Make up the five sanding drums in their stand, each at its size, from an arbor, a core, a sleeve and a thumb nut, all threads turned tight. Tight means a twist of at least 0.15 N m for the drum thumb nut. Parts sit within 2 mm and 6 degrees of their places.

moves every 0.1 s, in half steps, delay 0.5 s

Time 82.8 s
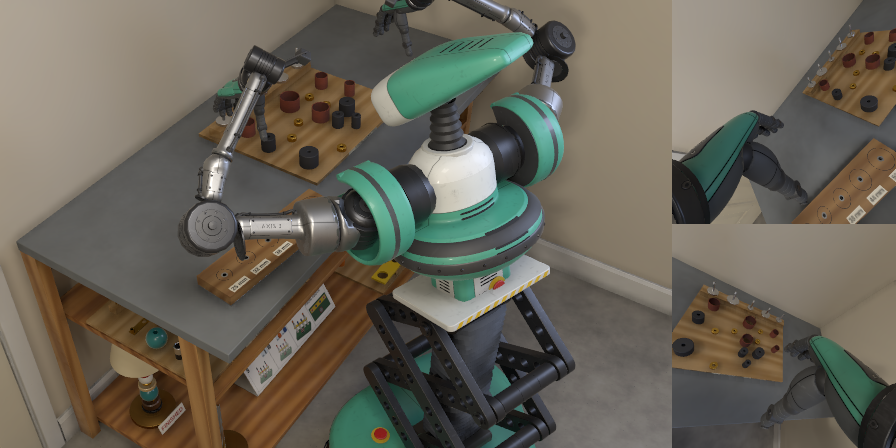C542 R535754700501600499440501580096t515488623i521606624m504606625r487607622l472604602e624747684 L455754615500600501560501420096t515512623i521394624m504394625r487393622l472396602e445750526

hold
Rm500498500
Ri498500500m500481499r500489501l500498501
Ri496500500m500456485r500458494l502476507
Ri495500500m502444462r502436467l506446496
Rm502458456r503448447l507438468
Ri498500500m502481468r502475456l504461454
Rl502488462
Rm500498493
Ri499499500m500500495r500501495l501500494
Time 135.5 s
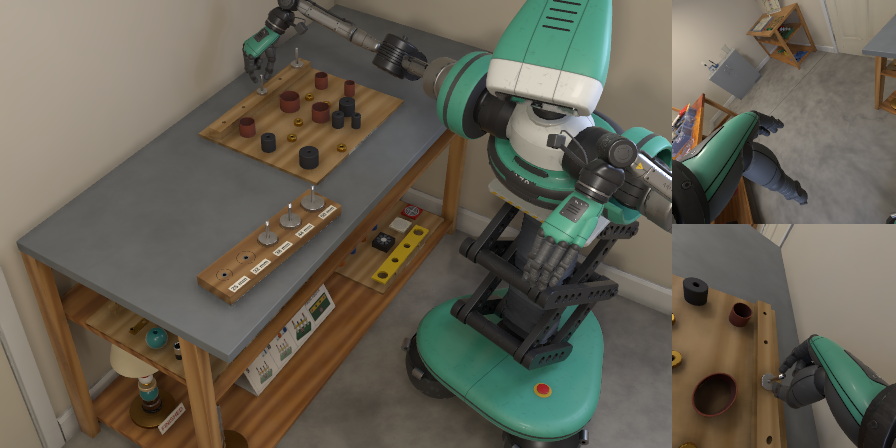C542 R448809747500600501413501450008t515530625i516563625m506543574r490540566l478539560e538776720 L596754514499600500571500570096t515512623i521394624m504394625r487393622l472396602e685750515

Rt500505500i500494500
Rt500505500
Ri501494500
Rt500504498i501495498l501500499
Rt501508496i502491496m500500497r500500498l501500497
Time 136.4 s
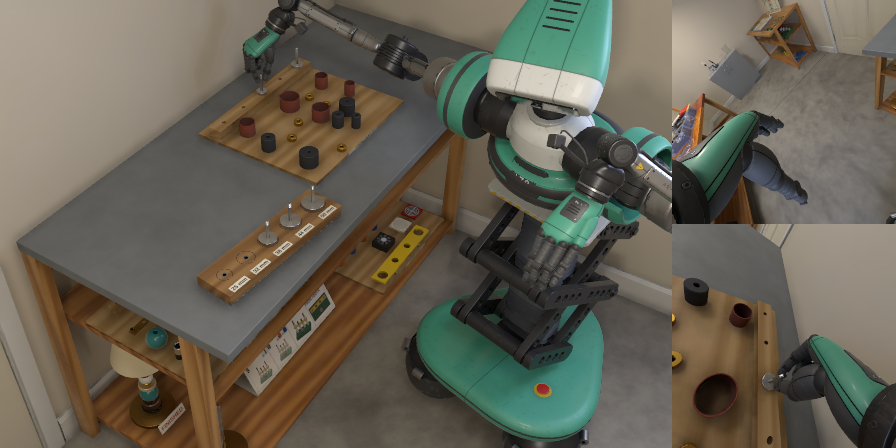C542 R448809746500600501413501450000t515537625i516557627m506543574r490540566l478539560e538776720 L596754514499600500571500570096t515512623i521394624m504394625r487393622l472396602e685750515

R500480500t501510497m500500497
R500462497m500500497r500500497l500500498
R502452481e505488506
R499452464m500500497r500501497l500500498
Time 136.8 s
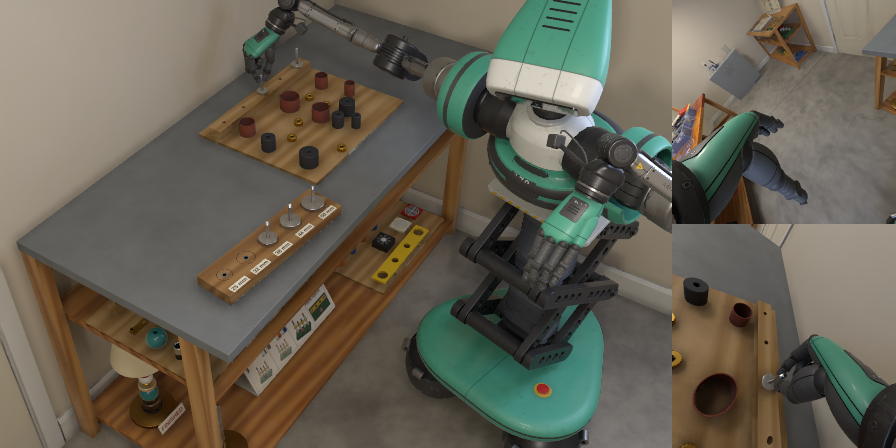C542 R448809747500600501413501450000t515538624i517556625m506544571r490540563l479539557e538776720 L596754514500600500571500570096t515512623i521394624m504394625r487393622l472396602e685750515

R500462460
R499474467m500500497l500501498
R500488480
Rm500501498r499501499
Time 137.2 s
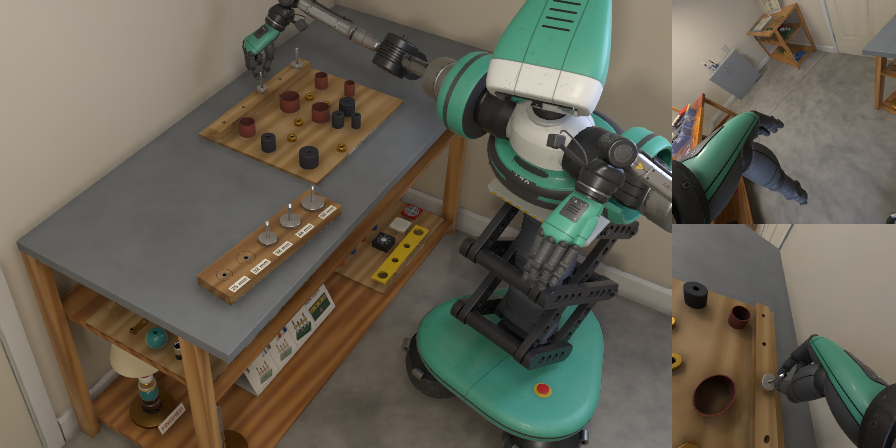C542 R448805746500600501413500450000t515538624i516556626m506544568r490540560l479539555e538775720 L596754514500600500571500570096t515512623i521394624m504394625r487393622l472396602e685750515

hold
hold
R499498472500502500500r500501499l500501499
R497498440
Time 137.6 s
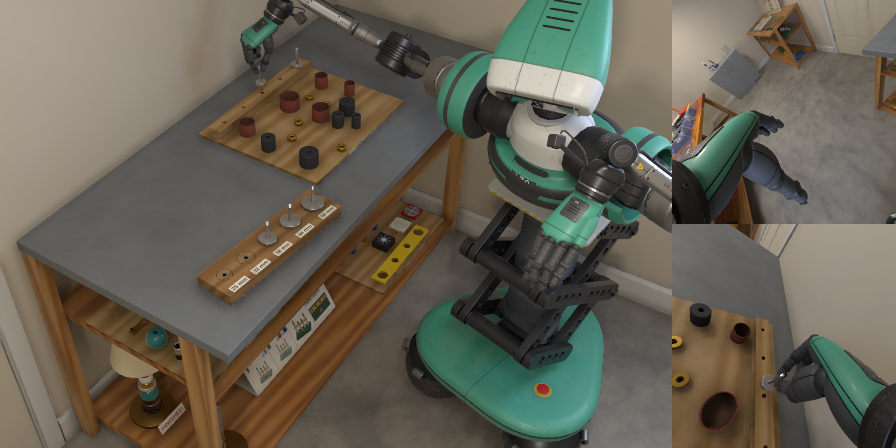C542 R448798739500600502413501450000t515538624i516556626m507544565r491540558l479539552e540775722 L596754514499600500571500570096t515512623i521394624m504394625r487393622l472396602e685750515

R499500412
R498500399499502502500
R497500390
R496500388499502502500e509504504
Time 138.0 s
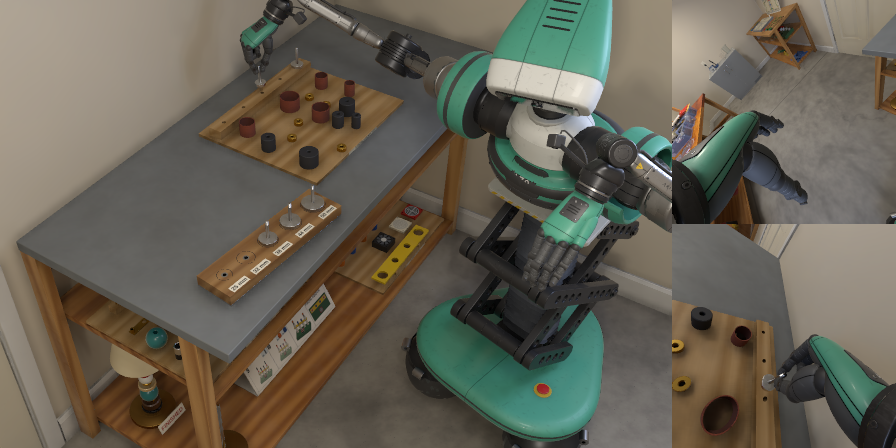C542 R448797738500600501413501450000t515538624i516556626m507545563r490541557l479540552e540775722 L596754514499600500571500570096t515512623i521394624m504394625r487393622l472396602e685750515

R496498388
R498500389
R495498389499502502500
R495498389
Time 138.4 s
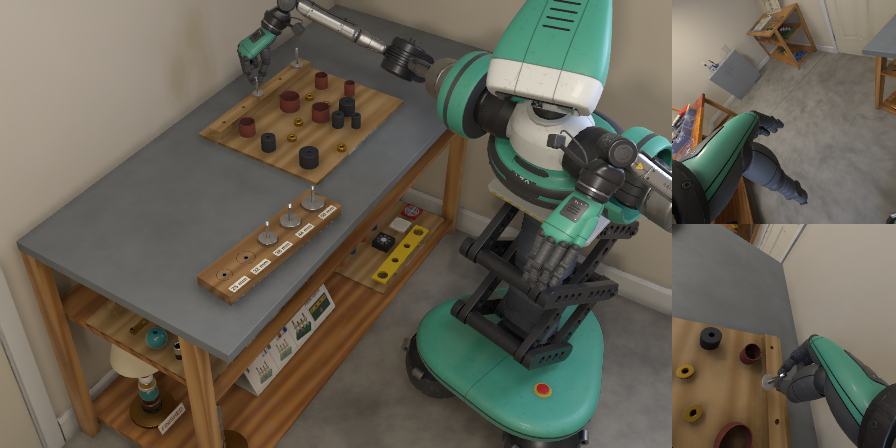C542 R447797722500600502413501452000t515538624i516556626m507545563r490542556l478541551e544780723 L596754514500600500571500570096t515512623i521394624m504394625r487393622l472396602e685750515

R495498389499502502500
R497498390
R498498389499502502500
R496498388
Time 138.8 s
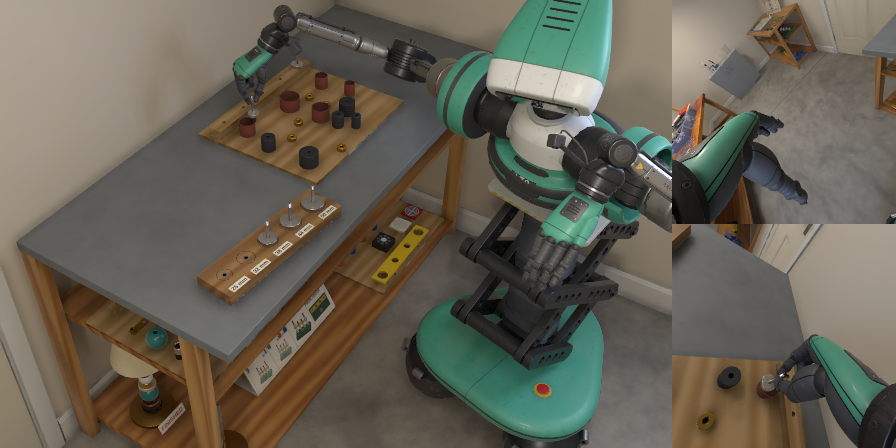C542 R447798699499600502412500452000t515538624i516556626m507545563r490542556l478541551e545781723 L596754514499600500571501570096t515512623i521394624m504394625r487393622l472396602e685750515

R495500389499502502500
R495498389
R497498390499502502500
R498498389
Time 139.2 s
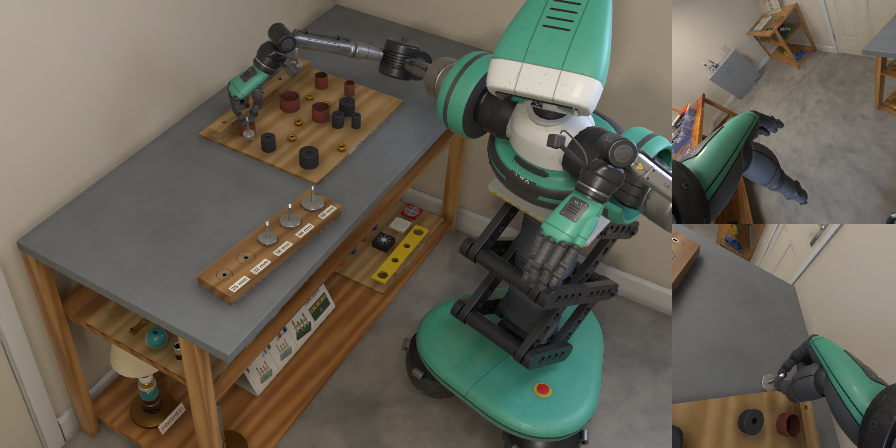C542 R446798676499600502411500454000t515538624i516556626m507545563r490542556l478541551e540778721 L596754514500600500571500570096t515512623i521394624m504394625r487393622l472396602e685750515

R498500389499502502500
R495498389
R495498389498502503500
R497498390e453452435
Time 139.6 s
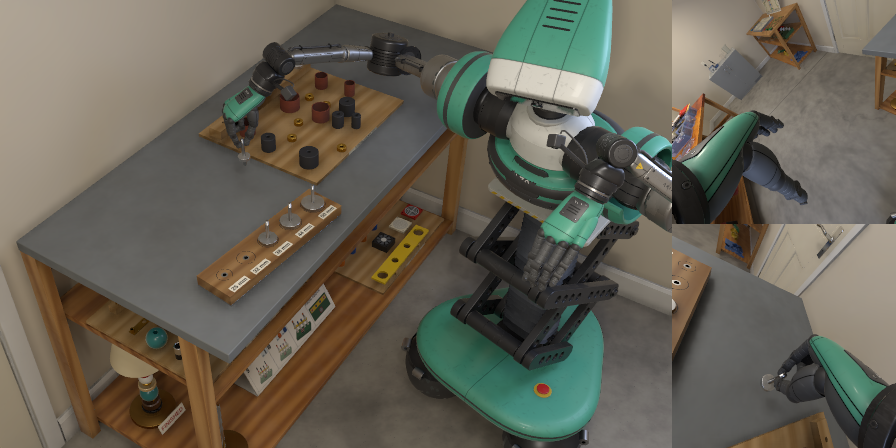C542 R446798653498600502411499455000t515538624i516556626m507545563r490542556l478541551e531772716 L596754514500600500571501570096t515512623i521394624m504394625r487393622l472396602e685750515

R497500390499502502500e455458427
R495498389e458462419
R496498388499502502500e463466413
R498498389
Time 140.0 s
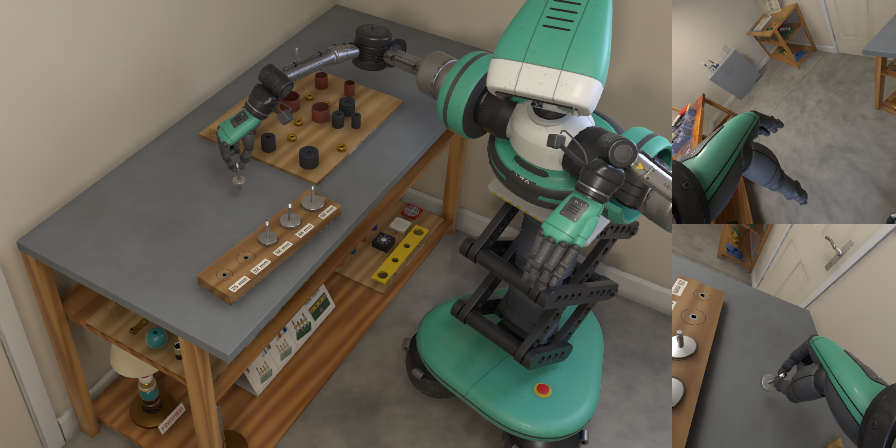C542 R445798630497600501410498456000t515538624i516556626m507545563r490542556l478541551e521762707 L596754514500600500571501570096t515512623i521394624m504394625r487393622l472396602e685750515

R498498389499502502500
R497498390499502502500
R496498398
R497502410498502503500
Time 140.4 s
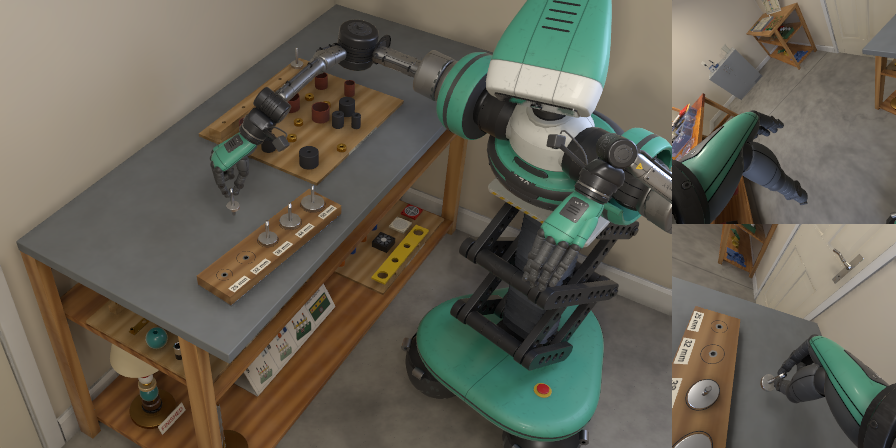C542 R444799607497600501410498457000t515538624i516556626m507545563r490542556l478541551e512752692 L596754514500600500571500570096t515512623i521394624m504394625r487393622l472396602e685750515

R498514436
R500526463
R498520486
hold
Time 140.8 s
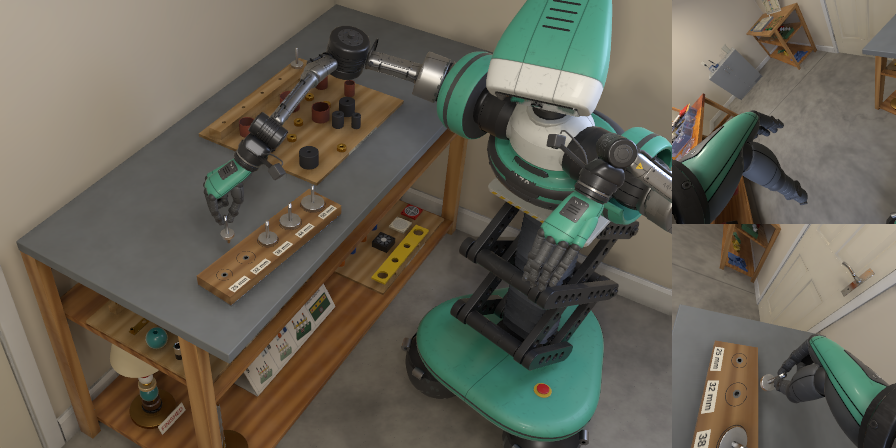C542 R444799584497600501409497458000t515538624i516556626m507545563r490542556l478541551e506746671 L596754514500600500571500570096t515512623i521394624m504394625r487393622l472396602e685750515

hold
hold
hold
hold
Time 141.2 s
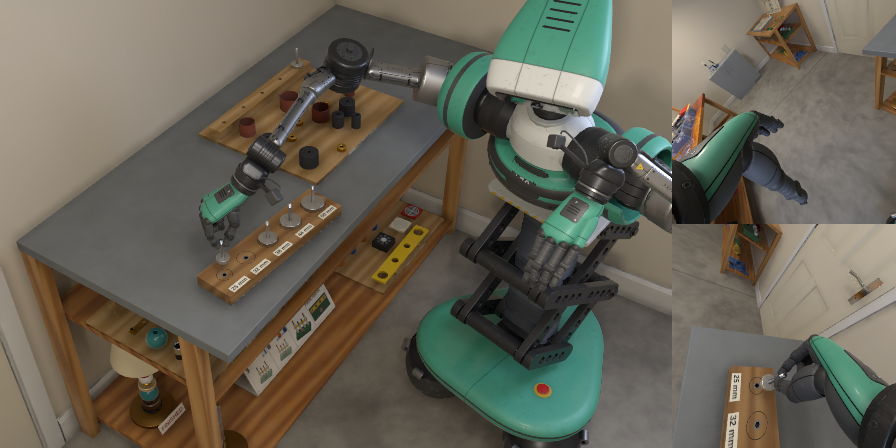C542 R444802570496600500409496459000t515538624i516556626m507545563r490542556l478541551e506746657 L596754514499600500571500570096t515512623i521394624m504394625r487393622l472396602e685750515

hold
R502508501
R503516502497500500500
R503518502
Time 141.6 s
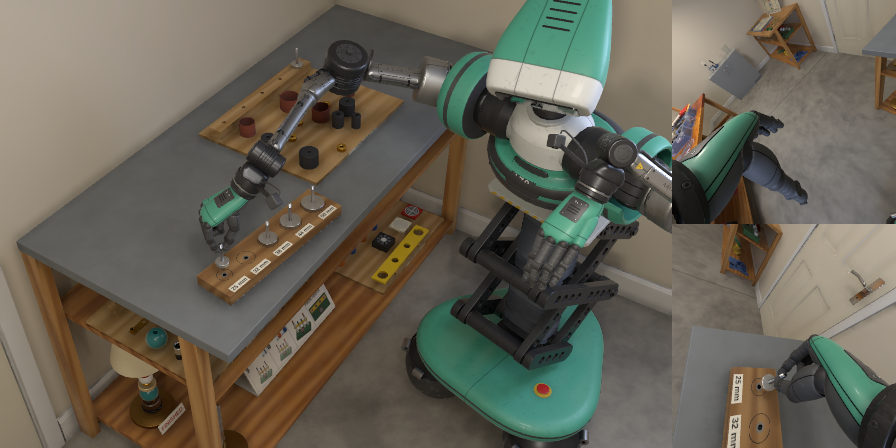C542 R443803569495600500409496459000t515538624i516556626m507545563r490542556l478541551e505746657 L596754514499600500571501570096t515512623i521394624m504394625r487393622l472396602e685750515

R502514501497500500500
R500512500
R500510500
hold
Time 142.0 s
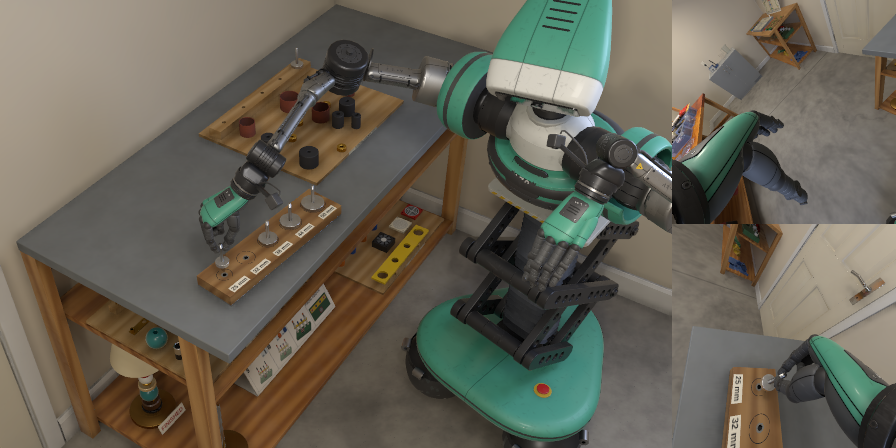C542 R443804569495600500409496459000t515538624i516556626m507545563r490542556l478541551e505746657 L596754514499600500571500570096t515512623i521394624m504394625r487393622l472396602e685750515

hold
hold
hold
hold
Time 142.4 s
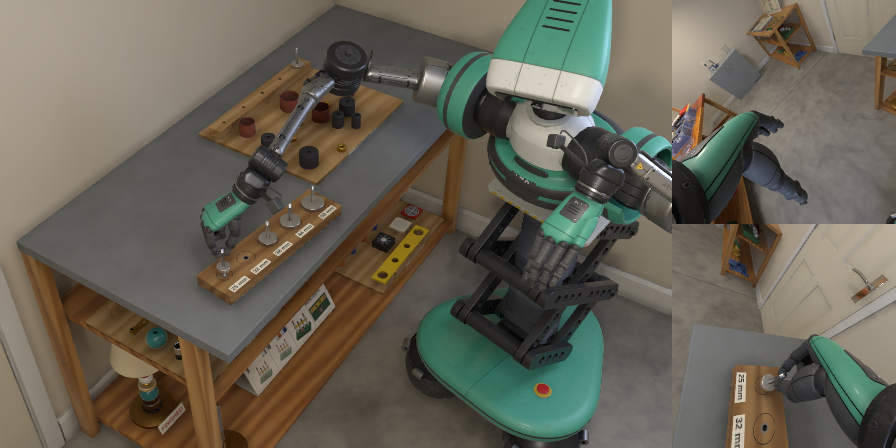C542 R444807569495600498409495459000t515538624i516556626m507545563r490542556l478541551e505747658 L596754514499600500571500570096t515512623i521394624m504394625r487393622l472396602e685750515

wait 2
R502508501t501509498i502489496r500501500l500501500
R502516501
R499520502
R499518502e501496496
R500512500
hold
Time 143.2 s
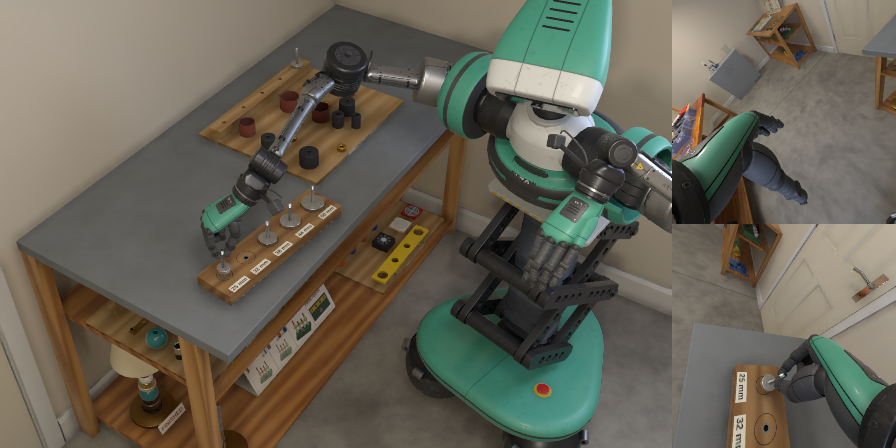C542 R444808569495600498409495459000t515538624i516556626m507545563r490542556l478541551e505748658 L596754514499600500571500570096t515512623i521394624m504394625r487393622l472396602e685750515

hold
hold
R500500500t501505498i501494498
R500498500t500499500i500499500
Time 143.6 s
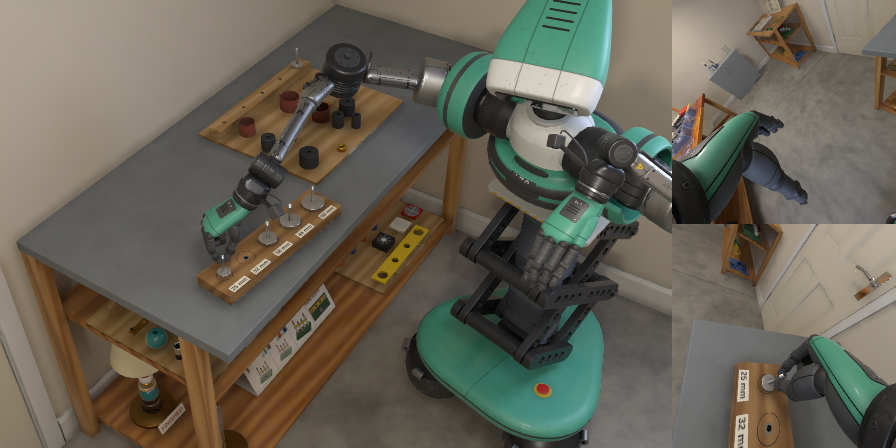C542 R444812570495600498409495459000t515538625i516556626m507545563r490543556l478542551e505748657 L596754514499600500571500570096t515512623i521394624m504394625r487393622l472396602e685750515

Ri500501500
R500498500t500498500i500502500
Rt500498500i500502500
R502492501t500497500i499503500
R500472503t500492500i499508500m500498503r500499502l500498503
R502450511m500497505r500498506l500499503
R506446542500502500500m500500506r500499505l501497504
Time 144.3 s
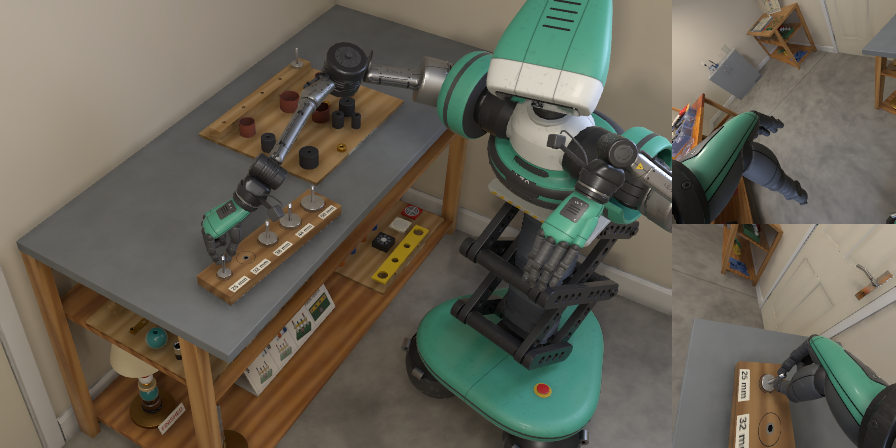C542 R444812570495600498409495459000t515537625i516557626m507545563r490543556l478542551e505748657 L596754514499600500571500570096t515512623i521394624m504394625r487393622l472396602e685750515

R513454577501504498500m500500504r500499503l501499505
R514472602501506498500r500500502l500500503
R515488614500506497500m500500502r500500502l500500503
R516498616500508497500m500500502r500500502
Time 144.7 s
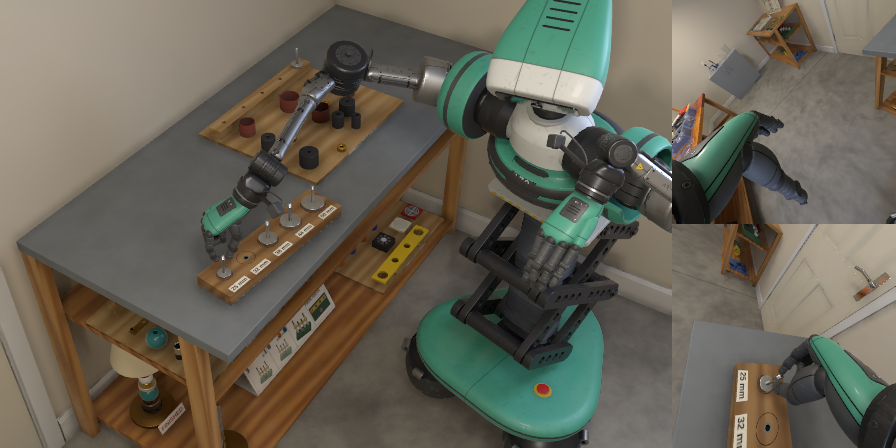C542 R444808570495600498409495459007t515531625i515563626m507544564r490542557l478541552e505747658 L596754514500600500571500570096t515512623i521394624m504394625r487393622l472396602e685750515

R516498616501508498500m500500502r500500502
R517498618501506498500m500500502r500500502l501500501
R517498618502506497500m500500502r500500502l501500501
R516498619502506497500m499500502
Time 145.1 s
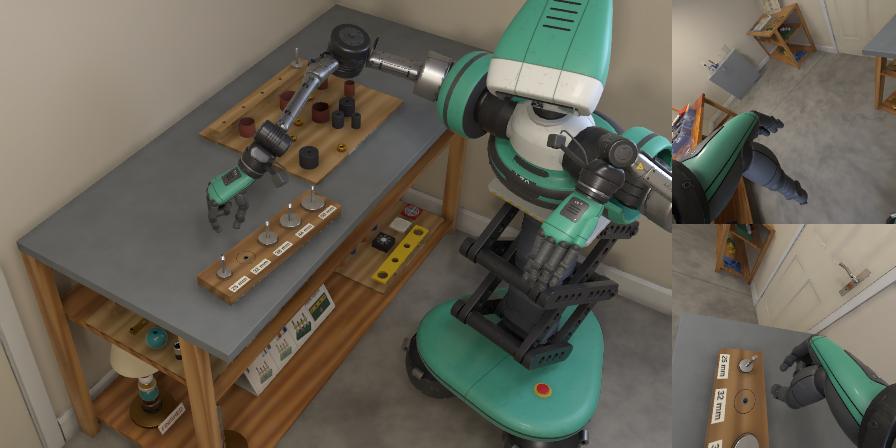C542 R446800586495600498408495462012t515528625i515567626m507543569r490541562l478540557e507744671 L596754514499600500571500570096t515512623i521394624m504394625r487393622l472396602e685750515

R516498616502508497500m499500502r500499501l500500501
R516498616501508498500m500501502
R516498616501506498500m500501501e560572560
R516498619501506498500e563568549
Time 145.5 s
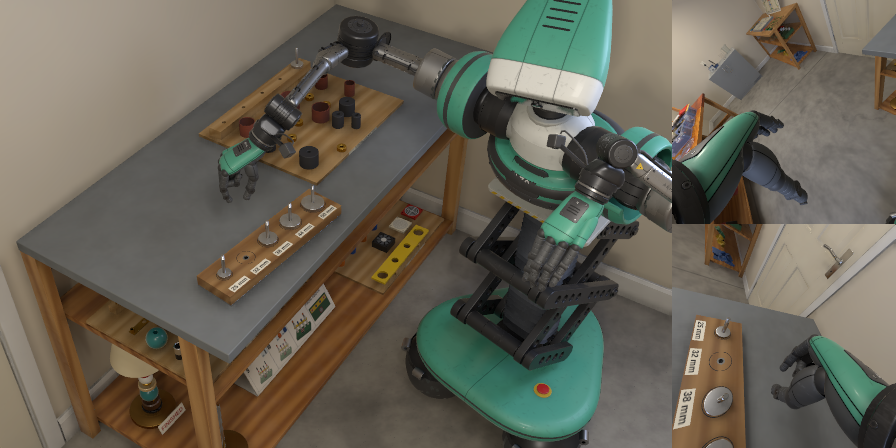C542 R449799610495600498406495466012t515528625i515567626m507543572r490541565l479539559e513751693 L596754514499600500571500570096t515512623i521394624m504394625r487393622l472396602e685750515

R516498619502508497500e563560542
R516498619501508498500e564556535
R516500619502506497500e561550528
R514496618502506497500
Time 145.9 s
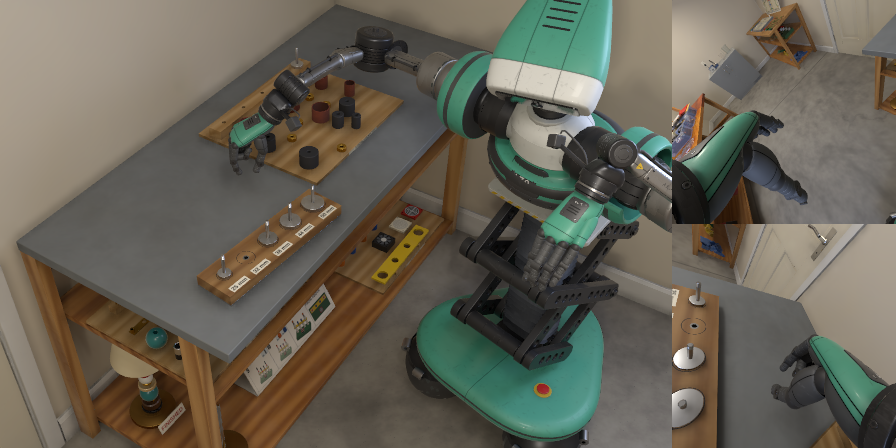C542 R452798633496600498404496471012t515528625i515567626m506543574r490540566l479539560e523765710 L596754514499600500571500570096t515512623i521394624m504394625r487393622l472396602e685750515

R516494616501506498500
R516498616501508498500
R516498616501508498500
R516496616501506498500
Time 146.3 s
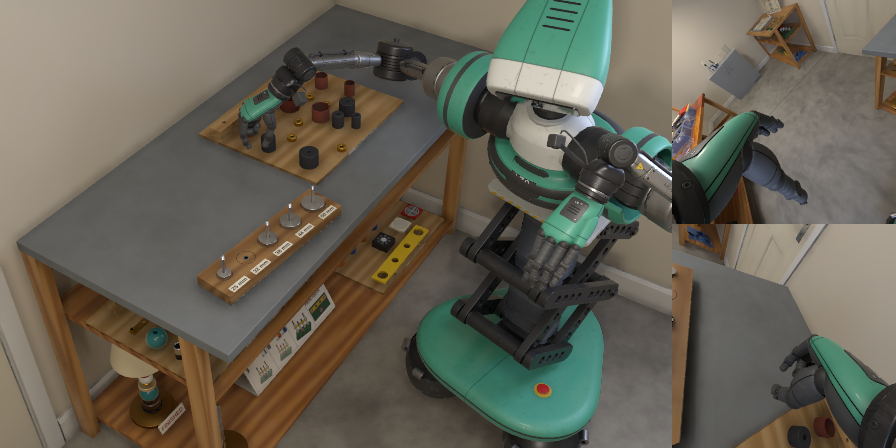C542 R455798658497600499403497476012t515528625i515567626m506544574r490540566l479539560e537778719 L596754514500600500571500570096t515512623i521394624m504394625r487393622l472396602e685750515

R516496616501506498500
R516496616501508498500e531508508
R516496616501508498500e527502508
R517496615501506498500e522500507
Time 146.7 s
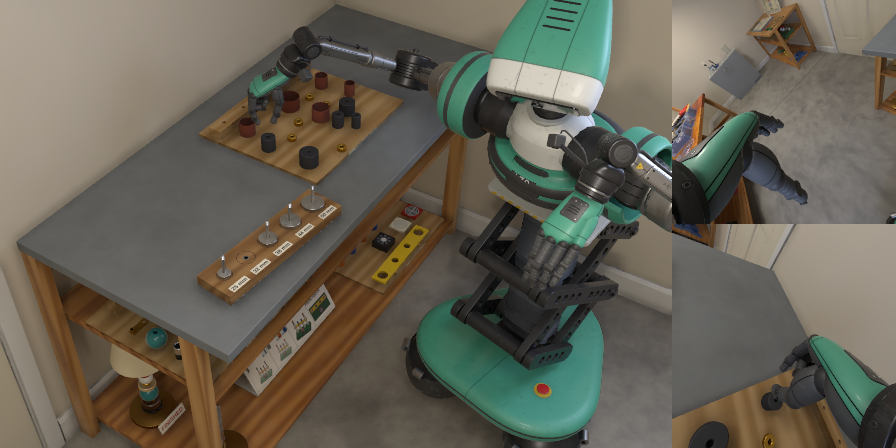C542 R458797681498600499402498481012t515528625i515567626m506544574r490540566l479539560e548787722 L596754514499600500571500570096t515512623i521394624m504394625r487393622l472396602e685750515

R515496614503506500500
R514498615503508500500
R514496615501508498500
R517496615501506498500
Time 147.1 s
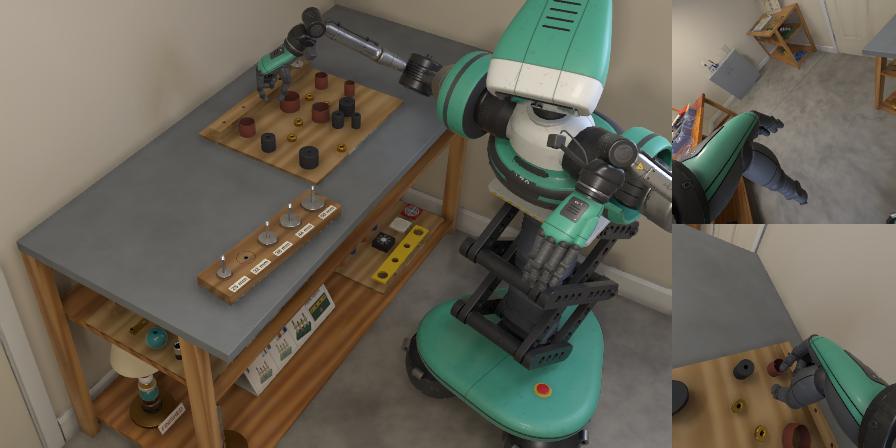C542 R461796706498600500401498486012t515528625i515567626m506544574r490540566l479539560e556791724 L596754514499600500571500570096t515512623i521394624m504394625r487393622l472396602e685750515

R517496615501506498500
R515496614503508500500
R514496615503508500500
R516494616503508500500
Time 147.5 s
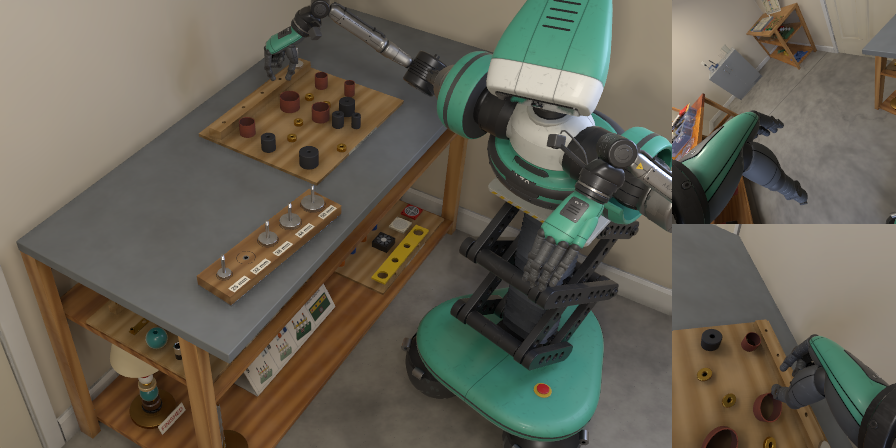C542 R464795729499600500400499491012t515528625i515567626m506544574r490540566l479539560e559791725 L596754514499600500571500570096t515512623i521394624m504394625r487393622l472396602e685750515

R514496615503506500500
R513504610503506500500
R512514598503506500500
R509530564503506500500
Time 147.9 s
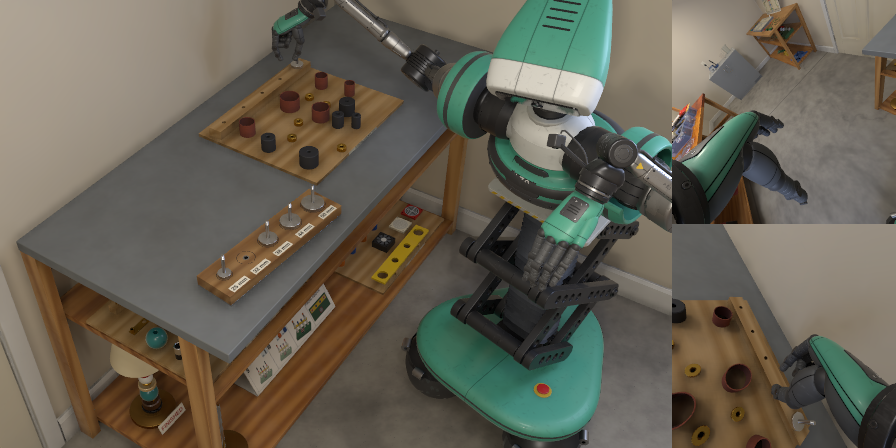C542 R467794753500600500400500495012t515528625i515567626m506544574r490540566l479539560e558788726 L596754514499600500571501570096t515512623i521394624m504394625r487393622l472396602e685750515

R505538531
R500528510
hold
hold
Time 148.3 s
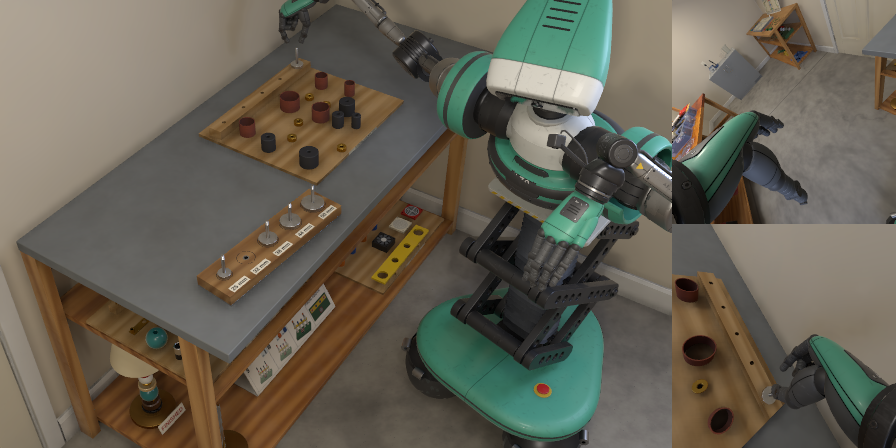C542 R470794776500600500400500499012t515528625i515567626m506544574r490540566l479539560e552778727 L596754514499600500571501570096t515512623i521394624m504394625r487393622l472396602e685750515

hold
hold
hold
R500500500
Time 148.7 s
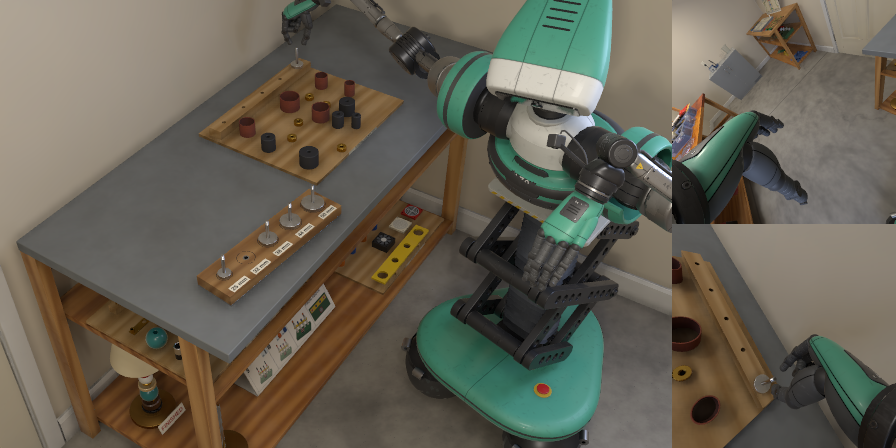C542 R471800783500600501400500501012t515528625i515567626m506544574r490540566l479539560e549775726 L596754514499600500571500570096t515512623i521394624m504394625r487393622l472396602e685750515

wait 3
R499516502500498500500t500501500i500498500
R499532502
R499540502
R500536500
R500522500
hold
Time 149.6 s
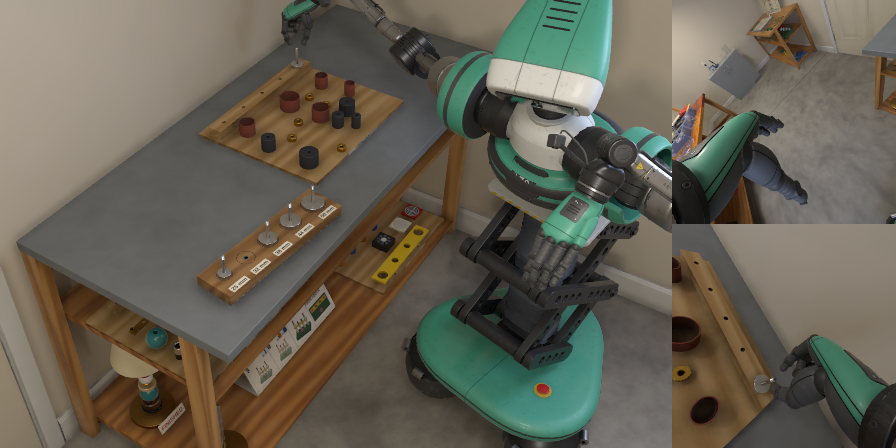C542 R471800783500600502400500502012t515528625i515567626m506544574r490540566l479539560e549776726 L596754514499600500571500570096t515512623i521394624m504394625r487393622l472396602e685750515

hold
hold
Rt499506500i500493500
hold
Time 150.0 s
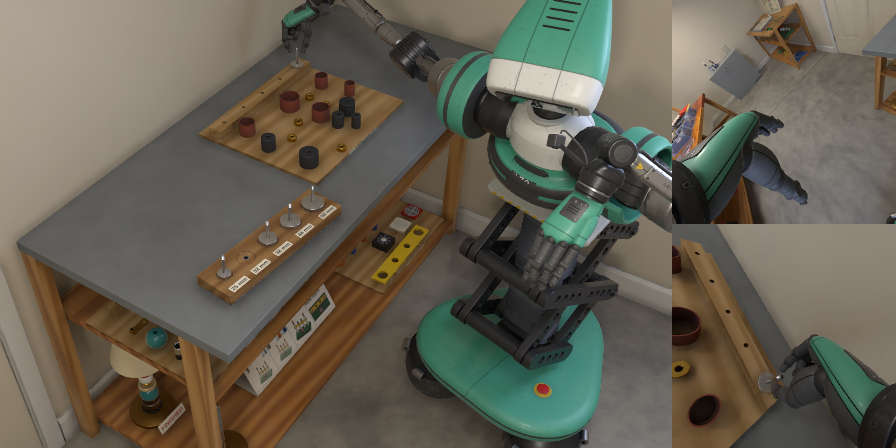C542 R470807783500600502400500501010t515529625i515565626m506544574r490540566l479539560e550779726 L596754514499600500571500570096t515512623i521394624m504394625r487393622l472396602e685750515

R501500498t500506500i501493500
Rt500506499i501493499
Rt500506500i501493500
R500498500t500505500i500496500
Rt501504498i501495498
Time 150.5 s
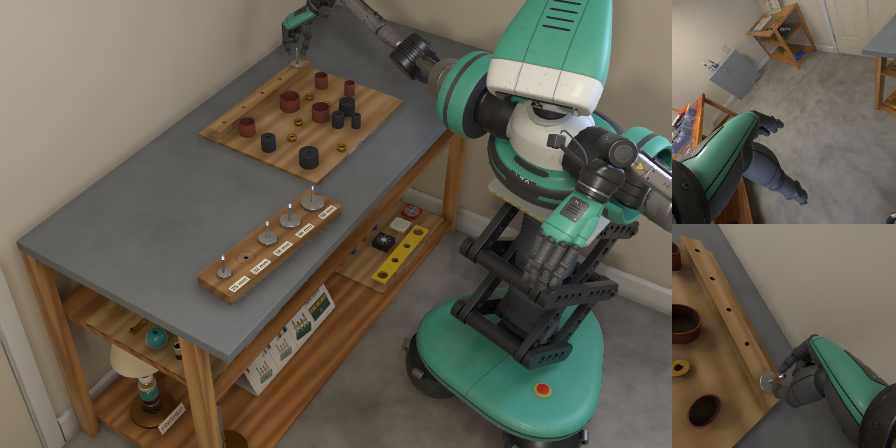C542 R470808783500600502400500501006t515531625i515562626m506544574r490540566l479539560e550779726 L596754514499600500571500570096t515512623i521394624m504394625r487393622l472396602e685750515

Rt501508496i501491496m500500497r500501498l500500498
Rt501510496i502489495r500500497l501500497
Rm500500497
Rt501511497m500500497r500500497l501501497
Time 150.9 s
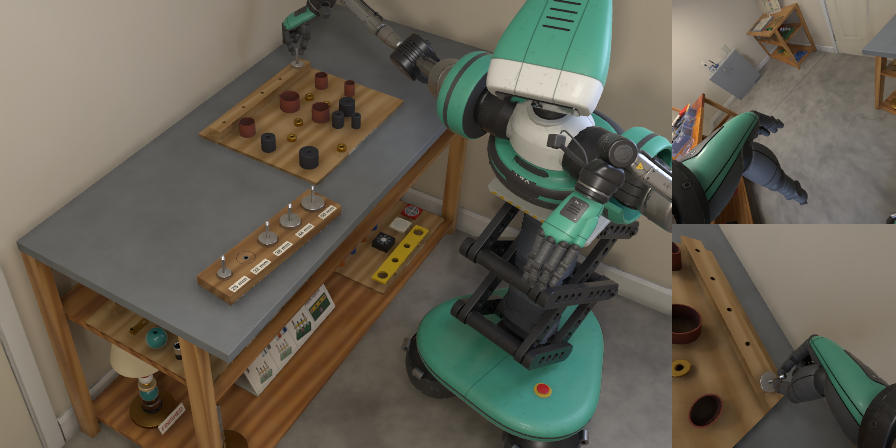C542 R470809783500600502400500501000t515536625i516556627m506544574r490540566l479539560e550779726 L596754514499600500571500570096t515512623i521394624m504394625r487393622l472396602e685750515

Rm500500497r500500497
R500488500m500500497l500500498
R500470500m500500497r500500497l500500498
R500456490
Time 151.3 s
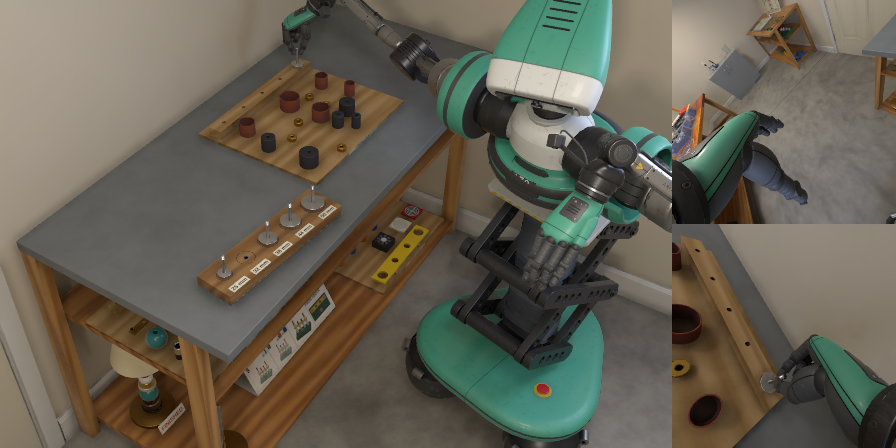C542 R470809783500600502400500501000t515537624i516555625m506544572r490540564l479539558e550779726 L596754514500600500571500570096t515512623i521394624m504394625r487393622l472396602e685750515

R499450472m500500497r500501497l500501498
R497456460e518508506
R496468462m500500497l500501498
R498482473r499501498
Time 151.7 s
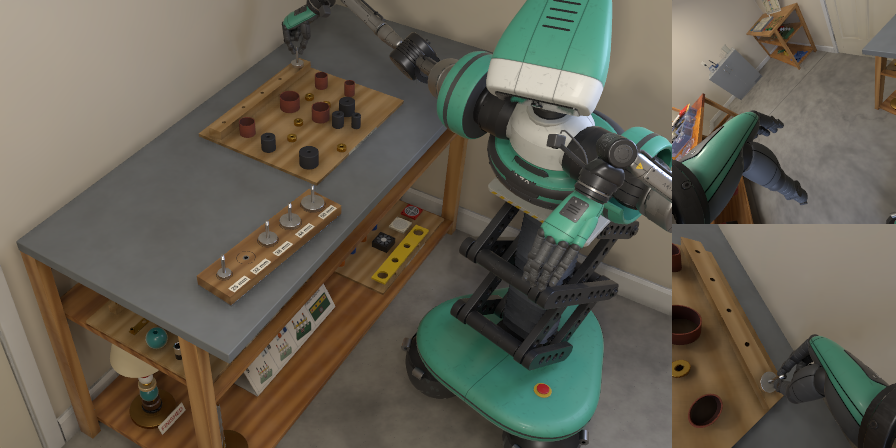C542 R470807783500600502400500501000t515537624i516555625m506544568r490540561l479540555e550779726 L596754514499600500571500570096t515512623i521394624m504394625r487393622l472396602e685750515

hold
R500498497m500501499r499501499l500501499
hold
hold
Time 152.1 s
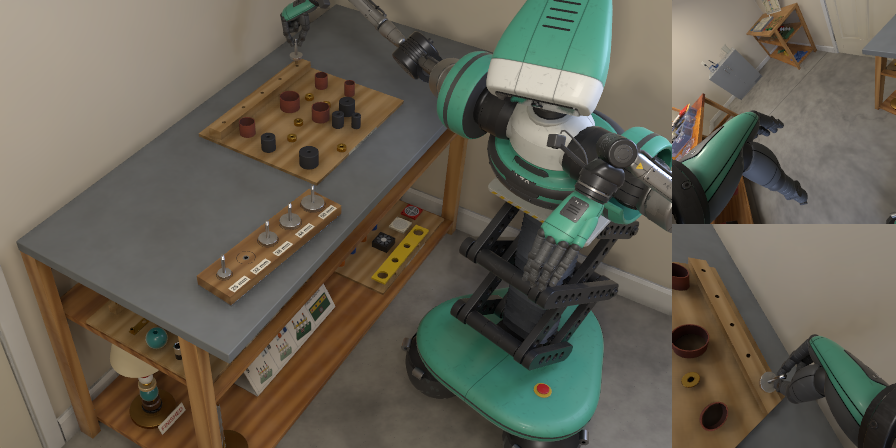C542 R470798777500600502400500501000t515537624i516555625m506544565r491541558l479541553e552779726 L596754514499600500571500570096t515512623i521394624m504394625r487393622l472396602e685750515

hold
R497498470
R495498439
R492498410499502502500
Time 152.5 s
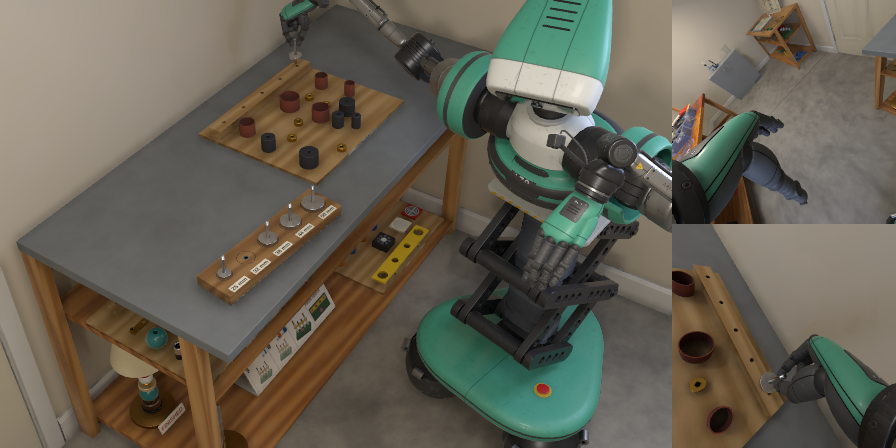C542 R470797775500600502400500501000t515537624i516555625m506545563r490542556l478542551e553780727 L596754514500600500571500570096t515512623i521394624m504394625r487393622l472396602e685750515

R490498396
R489500387
R490500386500502500500e522528494
R492498387e518520496
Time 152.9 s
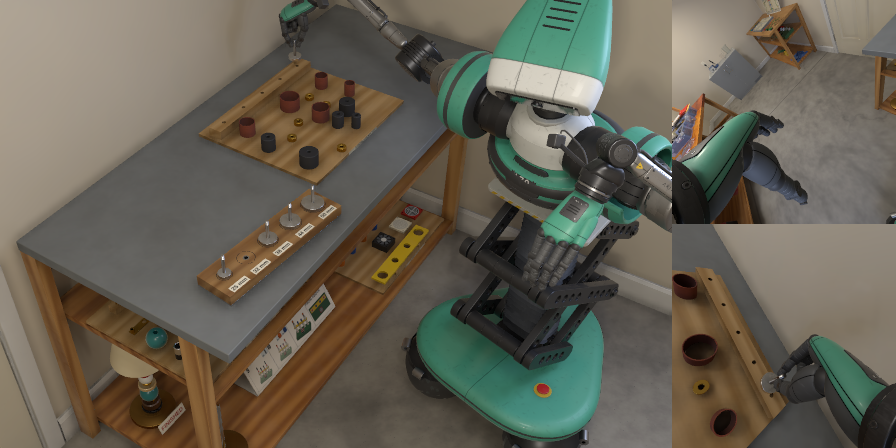C542 R469797771500600502400500501000t515537624i516555625m506545563r490542556l478542551e554781727 L596754514499600500571501570096t515512623i521394624m504394625r487393622l472396602e685750515

R491498388
R489498387497502500500
R489498387
R489498387499502502500
